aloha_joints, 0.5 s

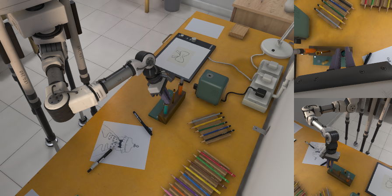R joints 27 91 -81 116 71 -82 -121, 701 280 993, 40 25 -88, 52 -85 -1, 13. Torso joints 648. Base. Camera 1197 -261 1825, -50 43 -75, 64 77 1
[0.471, 1.588, -1.420, 2.030, 1.240, -1.429, -2.119, 0.12, 0.648, 0.000, 0.000, 0.000]

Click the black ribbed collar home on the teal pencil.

[0.467, 1.558, -1.465, 2.019, 1.210, -1.410, -2.122, 0.12, 0.646, 0.000, 0.000, 0.000]
